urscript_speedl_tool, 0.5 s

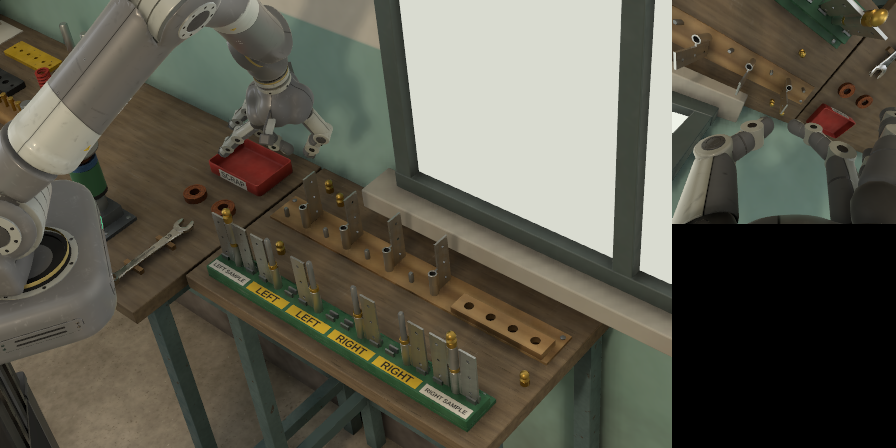R -234 1153 1546, 3 97 25, -96 -4 27, 18, tips 0 -26 175, 30 122 159, 0 15 176, -30 122 159. Camera 1365, -9 65 75, 99 14 0

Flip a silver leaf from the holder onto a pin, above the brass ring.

speedl(in_tool([-0.033, 0.008, 0.038, 0.08, -0.14, 0.33]), a=5)
rq_move(222)
set_thumb([0.000, 0.002, 0.003])
set_index([0.000, -0.001, -0.002])
set_middle([0.000, 0.003, 0.001])
set_ring([0.000, 0.001, -0.002])
